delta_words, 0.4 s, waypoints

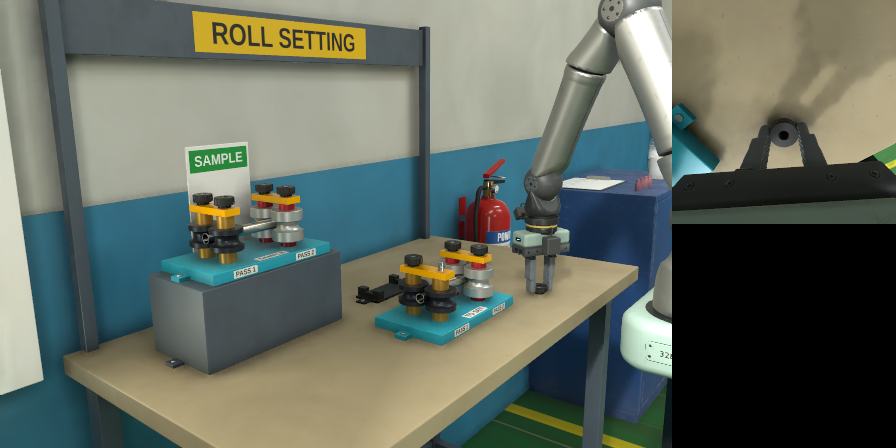R 427 404 1239, 0 100 0, 95 0 31, 32. Base. Camera 1272, -1 20 98, 100 3 0

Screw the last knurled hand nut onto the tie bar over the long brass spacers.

R left 10 up 56 near 7 ccw 15 close 31 B500500500
